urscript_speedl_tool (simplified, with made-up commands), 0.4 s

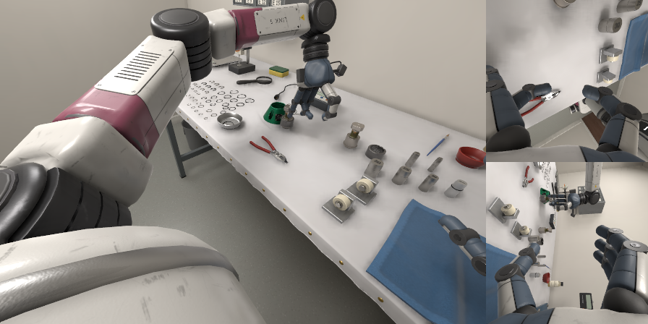R 278 185 144, -14 6 99, -1 -100 6, 90, tips 0 -54 145, 23 53 146, 0 53 147, -23 53 147. L 202 277 485, 14 91 -39, 31 -42 -85, 45, tips 0 32 129, 23 -103 129, 0 -31 131, -23 -103 129. Camera 384, 0 66 75, 100 0 0

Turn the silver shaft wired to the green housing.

right: speedl(in_tool([0.000, 0.000, 0.000, 0.00, 0.00, 0.00]), a=5)
right: rq_move(73)
right: set_thumb([0.000, 0.000, 0.000])
right: set_index([0.000, 0.000, 0.000])
right: set_middle([0.000, 0.000, 0.000])
right: set_ring([0.000, 0.000, 0.000])
left: speedl(in_tool([0.004, -0.095, -0.110, 0.41, 0.05, -0.20]), a=5)
left: rq_move(162)
left: set_thumb([0.000, 0.000, 0.000])
left: set_index([0.000, 0.002, 0.003])
left: set_middle([0.000, 0.000, 0.000])
left: set_ring([0.000, 0.000, 0.000])
